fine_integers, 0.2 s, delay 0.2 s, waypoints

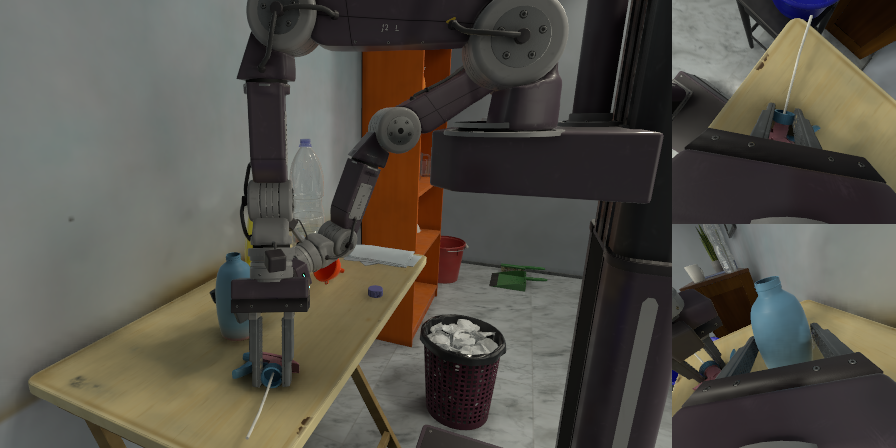R 481 267 66, 41 88 -26, 91 -42 0, 89. L 336 353 18, -15 30 -94, 91 42 0, 31. Camera 32 766 388, 41 -87 -27, -91 -42 -1
48108,26695,6564,-17538,-11159,-13431,8861,33551,35323,1762,-15253,-23957,-2582,3149

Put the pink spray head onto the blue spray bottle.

48156,26767,6576,-17510,-11148,-13462,7461,33554,35274,1767,-15197,-23983,-2570,2562
